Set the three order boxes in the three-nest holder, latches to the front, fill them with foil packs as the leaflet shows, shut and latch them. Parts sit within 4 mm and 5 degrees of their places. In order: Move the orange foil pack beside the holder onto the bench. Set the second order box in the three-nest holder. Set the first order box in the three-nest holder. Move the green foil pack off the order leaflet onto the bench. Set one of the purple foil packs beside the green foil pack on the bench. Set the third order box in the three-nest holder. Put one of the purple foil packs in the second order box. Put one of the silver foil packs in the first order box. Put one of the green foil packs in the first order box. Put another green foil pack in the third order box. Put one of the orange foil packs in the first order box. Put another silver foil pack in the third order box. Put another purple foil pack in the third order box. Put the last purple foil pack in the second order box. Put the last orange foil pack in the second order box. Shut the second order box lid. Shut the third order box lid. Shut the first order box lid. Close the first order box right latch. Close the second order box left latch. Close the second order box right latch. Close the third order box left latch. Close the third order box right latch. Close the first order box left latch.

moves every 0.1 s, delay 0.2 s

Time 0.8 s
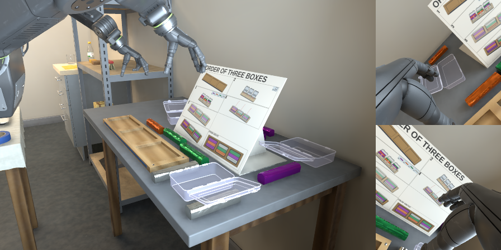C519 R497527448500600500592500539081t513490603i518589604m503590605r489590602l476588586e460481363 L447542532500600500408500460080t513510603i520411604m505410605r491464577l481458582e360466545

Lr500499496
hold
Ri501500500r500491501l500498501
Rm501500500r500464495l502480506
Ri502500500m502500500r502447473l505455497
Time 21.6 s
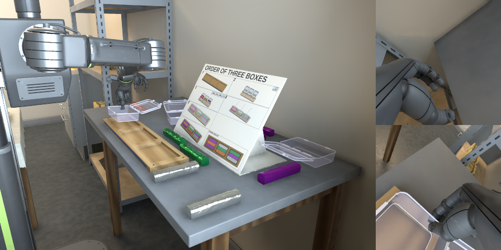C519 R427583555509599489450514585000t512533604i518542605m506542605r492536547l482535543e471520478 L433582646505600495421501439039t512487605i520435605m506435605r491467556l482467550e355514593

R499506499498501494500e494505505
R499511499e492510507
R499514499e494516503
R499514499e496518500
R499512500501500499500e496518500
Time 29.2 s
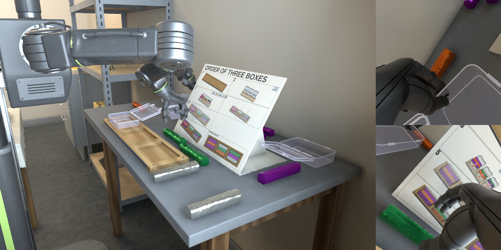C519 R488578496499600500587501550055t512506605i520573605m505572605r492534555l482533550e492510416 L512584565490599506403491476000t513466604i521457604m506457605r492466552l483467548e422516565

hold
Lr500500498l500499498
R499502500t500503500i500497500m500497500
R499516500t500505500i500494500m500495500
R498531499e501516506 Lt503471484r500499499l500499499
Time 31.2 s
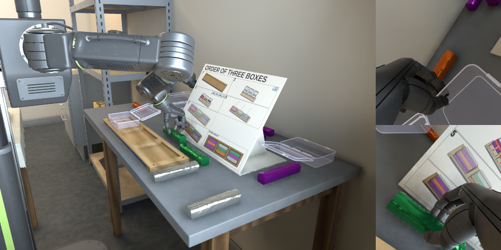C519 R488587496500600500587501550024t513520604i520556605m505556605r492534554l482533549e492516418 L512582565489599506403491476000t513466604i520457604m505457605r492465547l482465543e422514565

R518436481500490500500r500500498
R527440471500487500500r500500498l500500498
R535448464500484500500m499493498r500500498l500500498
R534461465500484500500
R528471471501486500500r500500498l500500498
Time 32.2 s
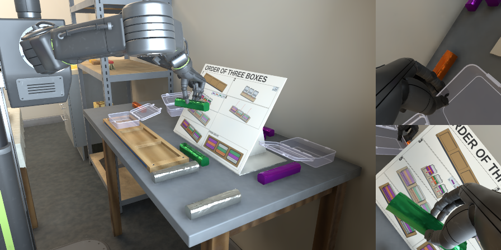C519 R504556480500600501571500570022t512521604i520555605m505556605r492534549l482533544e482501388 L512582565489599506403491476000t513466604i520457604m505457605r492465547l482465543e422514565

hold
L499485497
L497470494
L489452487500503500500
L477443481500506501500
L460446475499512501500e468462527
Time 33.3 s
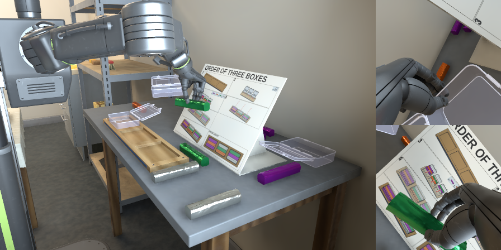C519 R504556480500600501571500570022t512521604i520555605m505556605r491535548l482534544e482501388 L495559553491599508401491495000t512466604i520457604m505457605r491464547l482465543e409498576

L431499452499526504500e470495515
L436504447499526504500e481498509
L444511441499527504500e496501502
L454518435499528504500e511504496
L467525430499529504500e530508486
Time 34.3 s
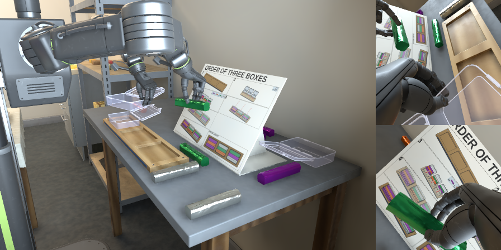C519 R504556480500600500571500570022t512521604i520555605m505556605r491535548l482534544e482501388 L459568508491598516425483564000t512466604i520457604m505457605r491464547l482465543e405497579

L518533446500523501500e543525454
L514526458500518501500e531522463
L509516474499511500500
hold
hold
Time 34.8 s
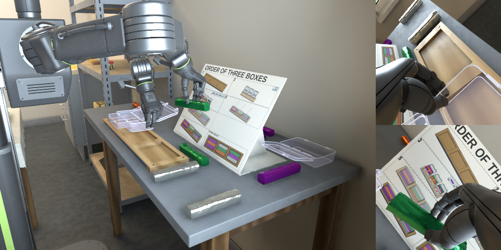C519 R504556480500600500571500570022t512521604i520555605m505556605r491535548l482534544e482501388 L466582486493598519450480584000t512466604i520457604m505457605r491464547l482465543e425506561

hold
hold
hold
L498506501500501499500
L498513502500502499500
L498517502
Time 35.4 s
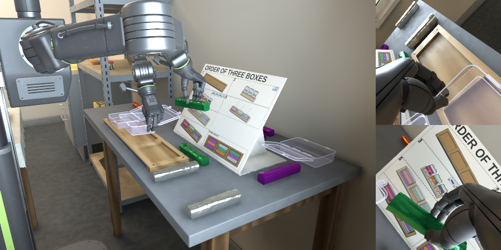C519 R504556480500600500571500570022t512521604i520555605m505556605r491535548l482534544e482501388 L467583484494598518452481586000t512466604i520457604m505457605r491464547l482465543e427509558

L498517502
L499513501
L500510499501500499500
L500507499501500496500
L499505499500500494500
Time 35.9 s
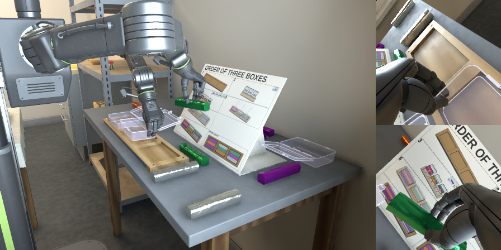C519 R504556480500600500571500570022t512521604i520555605m505556605r491535548l482534544e482501388 L467589485495598518454481587000t512466604i520457604m505457605r491464547l482465543e427513558

L497503500497501492500
L496502501494501491500
L497501501491501492500
L497501501490501493500e488510516
hold
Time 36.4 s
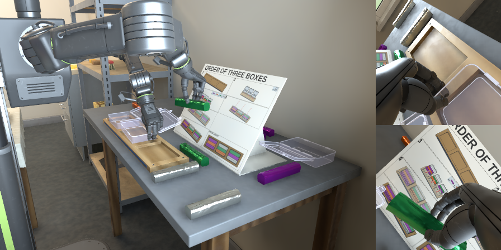C519 R504556480500600500571500570022t512521604i520555605m505556605r491535548l482534544e482501388 L467591485502599517453486587000t512466604i520457604m505457605r491464547l482465543e426515560

L498500501
R499499500 L498500500498500499500t504470484
hold
hold
hold
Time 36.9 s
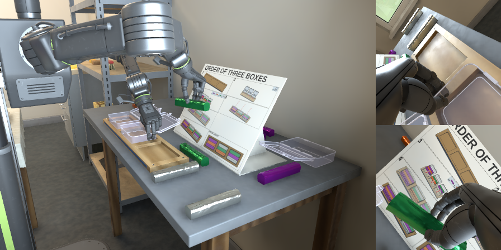C519 R504556480500600500571500570022t512521604i520555605m505556605r491535548l482534544e482501388 L467592485508599508453497588000t512466604i520457604m505457605r491464547l482465543e423517564

Lt502484494i498506498m499508496
L498499501t500501500i500501500m500501500
Li500499500m500499500
Lt500501500i500498500m500498500
L499497501t500501499i500498499m500498499
L499492501t500502499i500497499m500497499
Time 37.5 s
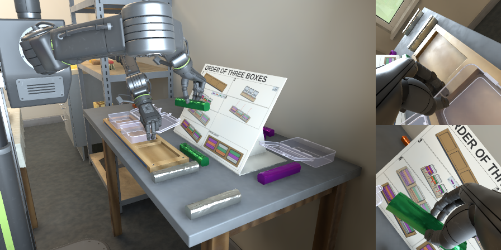C519 R504556480500600500571500570022t512521604i520555605m505556605r491535548l482534544e482501388 L466592485509599507453498588000t512469605i521456605m505456606r491464547l482465543e423518564

L498481501t500508499i500491500m500490499r500501503l500500501
L496471504t500513500i500486501m500485500l500502505
L490463516499500501500t500517501i500482501m500483500r500501506l500501503
R497498502 L482460530t500518501i500481501m500482501
R490497513500503500500 L473463546498500502500t500518500i499482500m500482500l501500501
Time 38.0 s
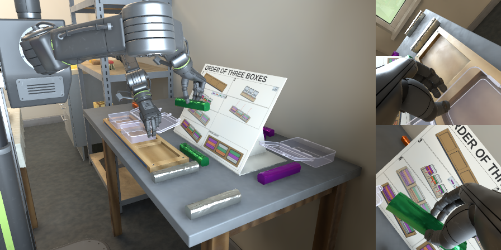C519 R504556480500600500571500570022t512521604i520555605m505556605r491535548l482534544e482501388 L466587486509599507453498588017t512476604i521446605m505446605r491465549l482466545e422514565

R481494527500506501500e513488530 L466467557498500502500t500518500i499483500m500482500r500500502e446471542
R471492546501509501500e519483552 L461475564498500503500t501516500i499486500m500483500l500500501
R464490560501511501500e521480570 L459481568498500503500t500513499i500490500m500487500r500500502l500500501
R462491570501510501500e519483583 L458487569498500503500i500494499l500500501
R463494576502509501500e511479592 L458491569498500503500i500497499l500500501
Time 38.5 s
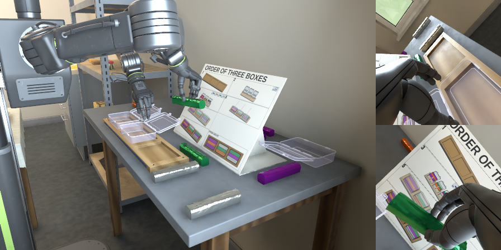C519 R500555486499600501575500566022t512521604i520555605m505556605r491535548l482534544e485499396 L457573502507600505453499588073t513503605i520417606m506418606r491466554l482467548e406503580

R467499579502507500500e502480595 L458495569498501503500r500501501l500500501
R472504580502505500500t502514497i499491497r500501499l500501499e494487594 L458498569498501504500
R478510581501504500500 L458501568l501500501
R484518580501504500500 L460503565498500504500
R490528577502504500500 L466504554
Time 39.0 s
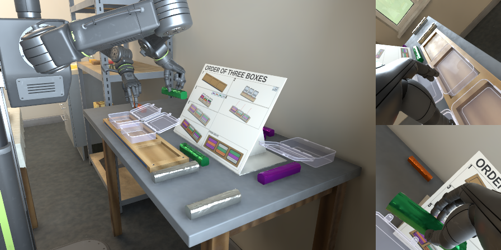C519 R486553516498600502582500557022t512521604i520555605m505556605r491535547l482534543e489491431 L441570530504600502453500588080t512510603i520411604m506411605r491466556l481467549e373504592

R496539571502504500500e478532573 L474504541499500503500
R504552557502504500500e481544557 L484503525
R510560541502504499500
R512557523502504499500
R511548510502503499500
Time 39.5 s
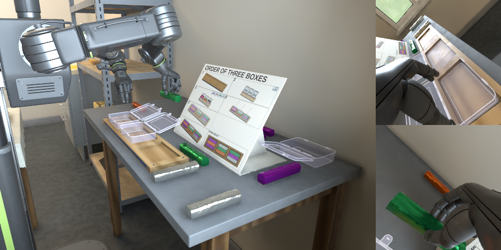C519 R482565547497600502585501552022t513520605i520555605m505555605r491536547l482535543e482500462 L428571551501600500453501588080t512510603i520411604m506411605r491467556l482467550e350510592

R508530502
hold
hold
hold
R501500498
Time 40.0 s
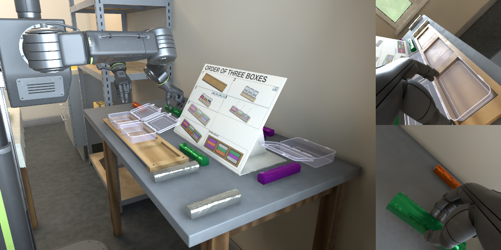C519 R485583553498600504587500549022t513520605i520555605m505555605r491536547l482535543e479513469 L427571552500600500453500588080t512510603i520411604m506411605r491467556l482467550e349510592

hold
hold
R500499498
R501499497 L501499498
L501499497
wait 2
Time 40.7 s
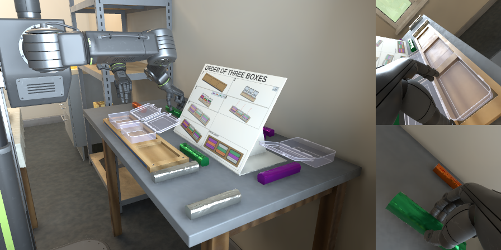C519 R486583553498600504587500549022t513520605i520555605m505555605r491536547l482535543e479513468 L427571552500600500453500588080t512510603i520411604m506411605r491467556l482467550e350510592

hold
hold
R499506499
R499513499499500501500
R499518499
R500518499499499501500
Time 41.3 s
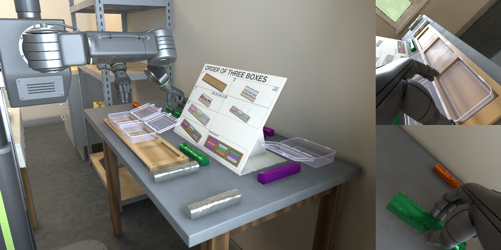C519 R486584553498600504587500549022t513520605i520555605m505555605r491536547l482535543e479513468 L428571552500600500453500588080t512510603i520411604m506411605r491467556l482467550e350510592

R500515499
R500511499
R499507498
hold
hold
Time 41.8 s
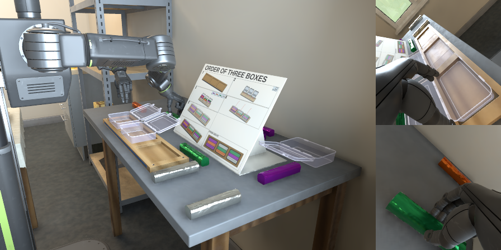C519 R486590553497600503587502550022t513520605i520555605m505555605r491536547l482535543e478518469 L428571552500600500453500588080t512510603i520411604m506411605r491467556l482467550e350510592

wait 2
R500500499t501508498i499496499m500497499
Rt499500500i500499500m500499500
Rt500499500i500501500m500501500
Rt500499500i500502500m500502500
R499497499t500499500i500503500m500503500
R499492499t500498500i500503500m500503500
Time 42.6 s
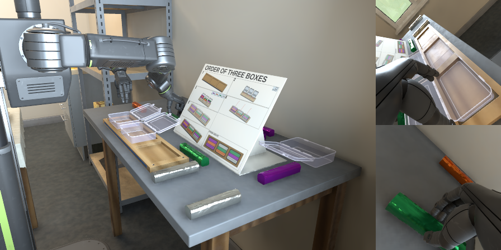C519 R486591553497600503587501550025t512518605i520555605m505556605r491536547l482535543e478519469 L428571552500600500453500588080t512510603i520411604m506411605r491467556l482467550e350510592

R499482499t500494500i500507500m500507500r500500502l500499503e501488500
R500470498t500496500i500507500r500499503e503479497
R501456495m500505500r500498506l501499505
R503444492r500500504l500500503
R505434488r500500502l500500502
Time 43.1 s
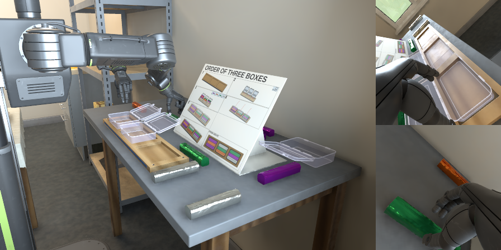C519 R486587553497600503587501550037t512513605i520563605m505563605r491535549l481534545e479516469 L428571552500600500453500588080t512510603i520411604m506411605r491467556l482467550e350510592

R506427485499500500500r500500502l500500501e507458481
R508424482l500500501e506457478
R509423479e503453476
R510424474499500500500r500500502l500500501e500449472
R513426470e496445469
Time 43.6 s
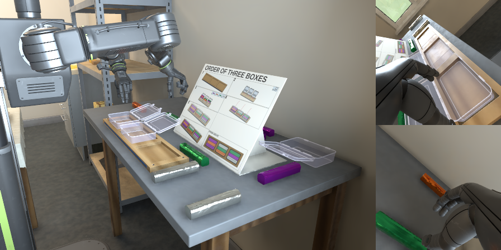C519 R488562549497600503587501550040t512513605i520565605m505565605r492534554l482534548e482501462 L428571551500600500453500588080t512510603i520411604m506411605r491467556l482467550e350510592

R516430463499500499500e495447463
R519435457l501499501e492449457
R523443448498500499500e495460450
R526450443e497471445
R527455440e499481443
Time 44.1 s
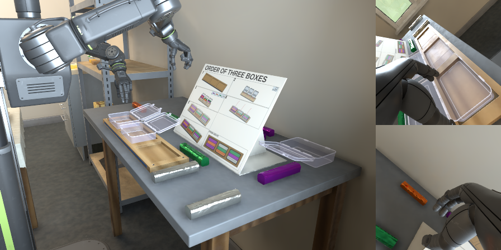C519 R494534537498600502587500550040t512513605i520565605m505565605r492534555l482534549e481480448 L428571552500600500453500588080t512510603i520411604m506411605r491467556l482467550e350510592

R527459442499500499500e494481446
R522465451e492484457
R516471464
R508480479499500500500
R504489490
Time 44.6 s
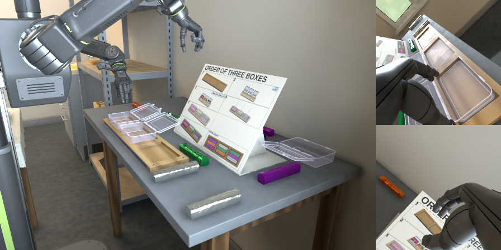C519 R504516515500600501587500550040t512513605i520565605m505565605r492534556l482533550e479470427 L428571551500600500453500588080t512510603i520411604m506411605r491467556l482467550e350510592

R501496496499500500500
hold
hold
hold
hold
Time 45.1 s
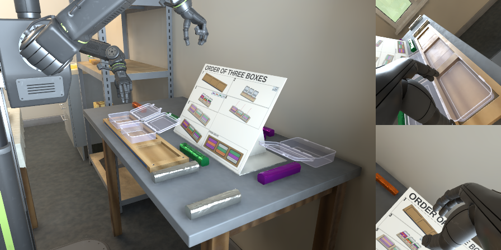C519 R506511510500600500587500550040t512513605i520565605m505565605r492534556l482533550e478468422 L428571551500600500453500588080t512510603i520411604m506411605r491467556l482467550e350510592

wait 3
B503499500
B511496500
R500500499 B522491500
B533486500
L504501499 B542482500
B549479499
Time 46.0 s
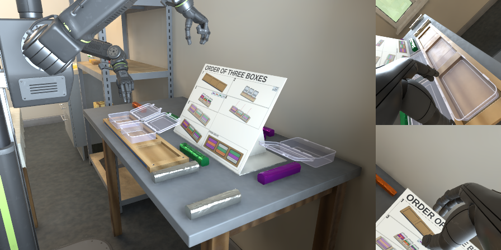C519 R510510511500600500587500550040t512513605i520565605m505565605r492534556l482533550e483468423 L431571552501600500453500588080t512510603i520411604m506411605r491467556l482467550e355510593

B554478499
B555478500
B552479500
B547480500
B540483499
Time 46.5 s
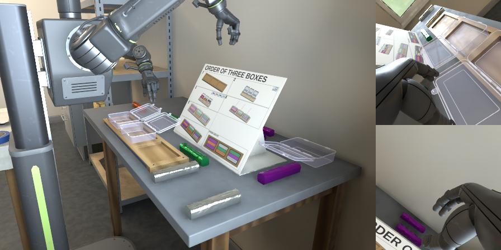C519 R538511514500600500587500550040t512513605i520565605m505565605r492534556l482533550e510468426 L460571556500600500453500589080t512510603i520411604m506411605r491467556l482467550e382510597

B531487500
B520492500
hold
hold
hold
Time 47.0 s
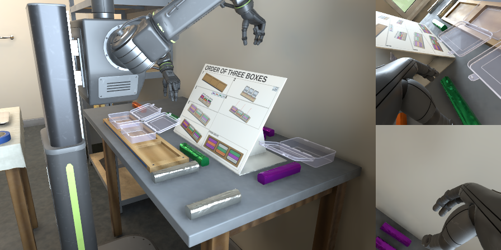C519 R559512517499600500587501550040t512513605i520565605m505565605r492534556l482533550e530468429 L480571558500600500454500589080t512510603i520411604m506411605r491467556l482467550e402510599

hold
hold
hold
hold
hold
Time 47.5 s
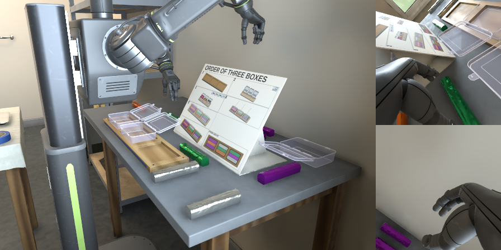C519 R558511517500600500587500549040t512513605i520565605m505565605r492534556l482533550e530468429 L480571558500600500454500589080t512510603i520411604m506411605r491467556l482467550e402510599

hold
hold
hold
L509496506504507497500t500492501i500503501m500503500
L518492514508514494500t500487501i500509501m500509500
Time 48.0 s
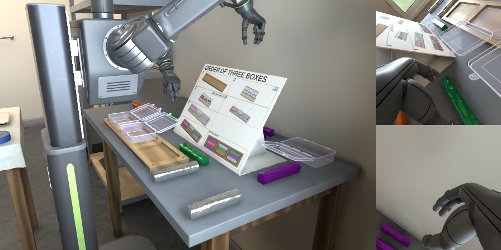C519 R558511517500600500587500550040t512513605i520565605m505565605r492534556l482533550e530468429 L480571558500600500454500589080t512510603i520411604m506411605r491467556l482467550e402510599

L532490526513524489500t500485501i500512501m500511500
L543490535516530485500t500487500i500511500m500511500
L550493541517535482500t500489500i500510500m500512500e542493501
L552497544516537479500i500510500m500512500
L551503544514538477500t500494500i500499500m500501500r500500499
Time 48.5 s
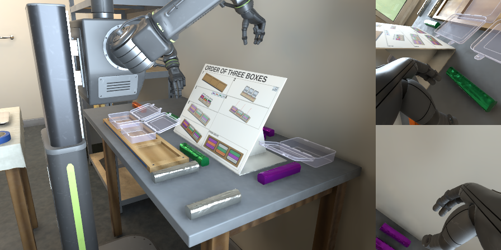C519 R558511517500600500587500550040t512513605i520565605m505565605r492534556l482533550e530468429 L489569565511599510473493596059t512495605i520424606m505422605r491467556l482467550e410508600

L547509542511537476500t501490499i500501499m500501499r500499498l500500499
L538512534508531479500t500499500i500504500m500504500r500500499l500500501
L527512525506524483500t500499500i500503500m500505500l500501500
L515508514504514489500t500504500i500501500m500501500r500500501l500500501
L507504506i500502500m500501500
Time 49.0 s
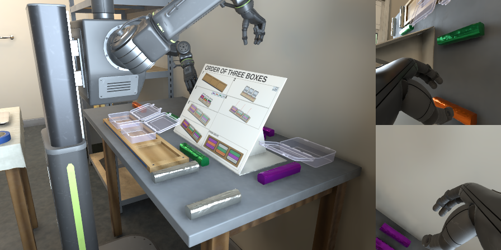C519 R559511517500600500587500550040t512513605i520565605m505565605r492534556l482533550e530468429 L509570583545589512517478596039t513483604i520431605m505431605r491466555l482467549e424510600

L502501502501502497500
hold
hold
hold
B500500497
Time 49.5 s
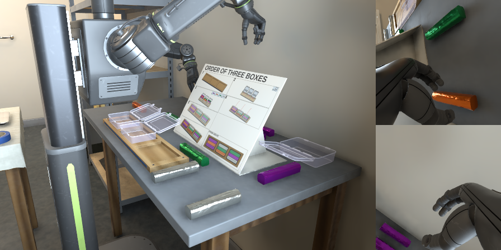C519 R558511517500600500587500550040t512513605i520565605m505565605r492534556l482533550e530468429 L514572586555583509527473592040t513487604i520434606m505434605r491466556l482467550e426513599

B499501488
B497502474
B495502460
B494503448
B493504438
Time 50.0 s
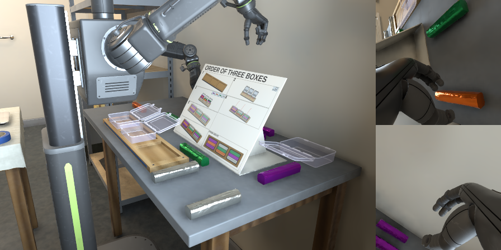C519 R560511511500600500589500545040t512513605i520565605m505565605r492534556l482533550e528468425 L519573582555583506531473591040t513487604i520435606m505434605r491466556l482467550e430513599

B492504430
B492504425
B491505422
B491505421
B491505424
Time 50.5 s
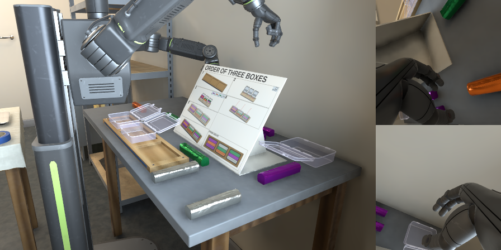C519 R562511477500600500597500523040t512513605i520565605m505565605r492534556l482533550e512468403 L538572557555583493552473581040t513487604i520435606m505434605r491466556l482467550e455513595

B492505430
B493504437
B495503447
B496502459
B497502473
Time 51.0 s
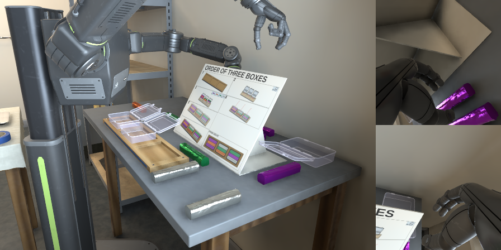C519 R554511443500600500600500497040t512513605i520565605m505565605r492534556l482533550e487468384 L552572526551583479571473565040t513487604i520435606m505434605r491466556l482467550e482513583

B498501487
hold
hold
hold
hold
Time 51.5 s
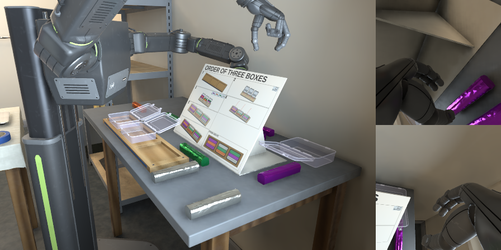C519 R551511435500600500600500491040t512513605i520565605m505565605r492534556l482533550e477468379 L554572517550583476575473560040t513487604i520435606m505434605r491466556l482467550e491513578

hold
hold
L500511501
L501524503
L502536504
L502540505
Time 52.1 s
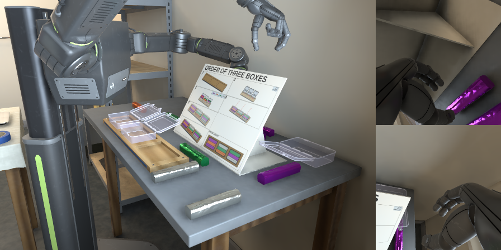C519 R551511435500600500600500491040t512513605i520565605m505565605r492534556l482533550e477468379 L555573517550583476575473560040t513487604i520435606m505434605r491466556l482467550e490513578

L502537504
L500531502
L500525501e506509493
L499521500
L499514500
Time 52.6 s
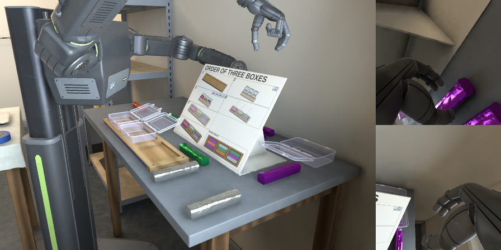C519 R551511435500600500600500491040t512513605i520565605m505565605r492534556l482533550e477468379 L556587519550583476575473560040t513487604i520435606m505434605r491466556l482467550e492520576

hold
hold
hold
hold
L499500500t500495501i500506500m500505500
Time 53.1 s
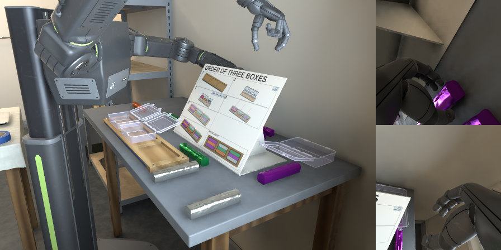C519 R551511435500600500600500491040t512513605i520565605m505565605r492534556l482533550e477468379 L556593519550583476575473560040t513487604i520435606m505434605r491466556l482467550e493522575

L499501499
Lt500496500i500506500m500505500
Lt500495500i500506500m500505500
Lt500495500i500506500m500505500
Lt499500500i500501500m500505500
Lt500496499i500503499m500501499
